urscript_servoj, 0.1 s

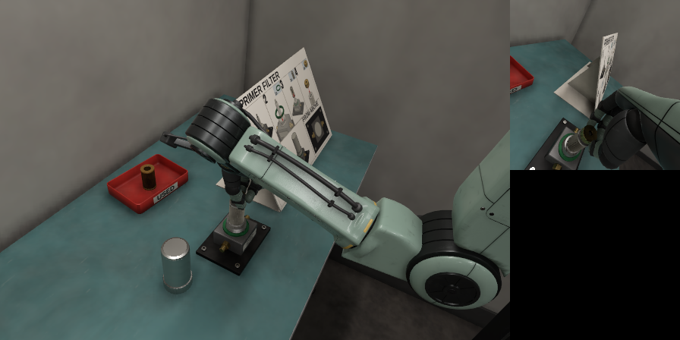R joints 7 1 110 -40 -111 81, 440 -170 145, -1 0 -100, -23 -97 1, 10, tips 12 41 146, 32 77 150, 8 64 145, -13 52 67. Torso joints 825. Camera 326 337 636, 14 -77 -63, -96 -25 9
servoj([0.1217, 0.0188, 1.9283, -0.7023, -1.9417, 1.4137])
rq_move(232)
set_thumb([0.012, 0.041, 0.146])
set_index([0.032, 0.077, 0.150])
set_middle([0.008, 0.064, 0.145])
set_ring([-0.013, 0.052, 0.067])
set_torso([0.825])

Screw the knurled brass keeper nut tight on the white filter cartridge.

servoj([0.1248, 0.0282, 1.9205, -0.6981, -1.9383, 1.4095])
rq_move(255)
set_thumb([0.023, 0.075, 0.131])
set_index([0.028, 0.055, 0.142])
set_middle([0.007, 0.057, 0.141])
